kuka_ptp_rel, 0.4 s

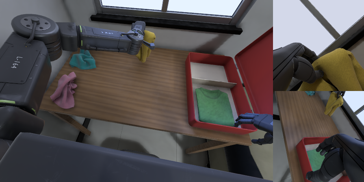R joints 100 124 -108 142 94 -54 -25, 279 -338 192, 0 1 -100, 77 64 0, 50, tips 12 8 104, 18 71 105, 3 70 105, -11 71 103, -23 73 92. L joints 91 25 -112 86 6 -57 107, 710 84 232, 64 0 -77, -77 -1 -64, 4, tips 9 -33 103, 18 -51 106, 4 -50 105, -10 -45 102, -23 -45 92. Torso joints 715. Base. Head 10 58. Camera 121 10 611, 52 9 -85, 17 -98 0

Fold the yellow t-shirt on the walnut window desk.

R: GRIP(50.5)
L: PTP_REL {A1 -0.11, A2 -0.01, A3 0.05, A4 -0.22, A5 -0.24, A6 0.29, A7 0.01}
L: GRIP(0.0)
